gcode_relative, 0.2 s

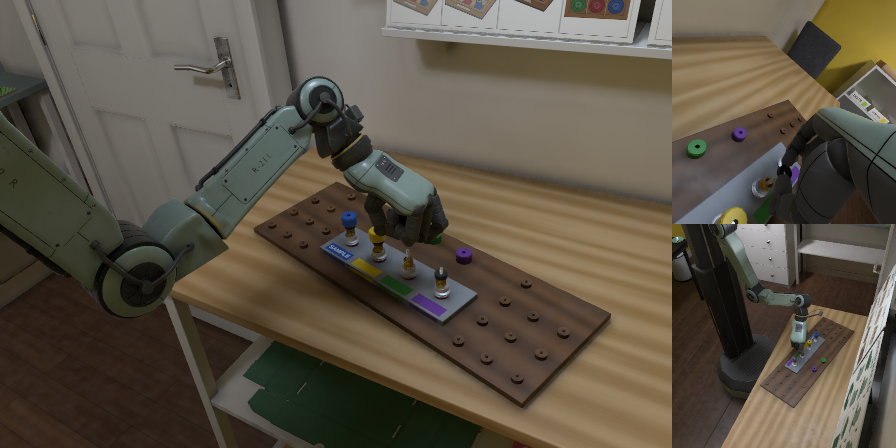R 627 -41 899, 0 0 -100, 46 -89 0, 5, tips 22 39 128, 25 72 130, 8 53 78, -14 51 69. Base. Camera 142 -632 1473, 43 70 -57, 80 -58 -12

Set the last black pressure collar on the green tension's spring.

G91 G1 X-0.2 Y0.4 Z-2.0 A0.0 B0.0 C0.0 S0.0
